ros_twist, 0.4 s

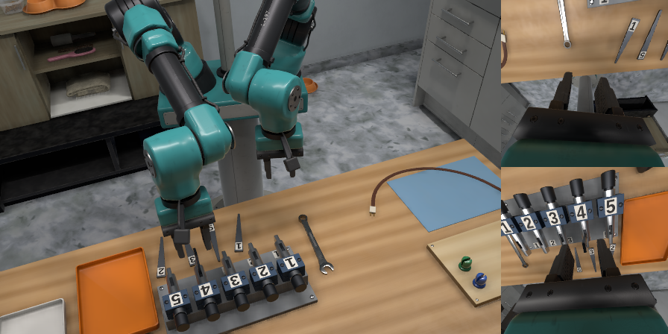R 829 -106 154, 19 5 -98, 23 -97 0, 40. L 652 84 160, 0 0 -100, -7 -100 0, 39. Camera 1420 -3 832, -76 2 -65, 9 99 -7

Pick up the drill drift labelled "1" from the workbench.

right_twist: {linear: {x: -0.043, y: -0.066, z: 0.131}, angular: {x: 0.00, y: 0.00, z: 0.00}}
right_gripper: {position: 0.040}
left_twist: {linear: {x: 0.020, y: -0.122, z: -0.072}, angular: {x: 0.00, y: 0.00, z: 0.00}}
left_gripper: {position: 0.040}
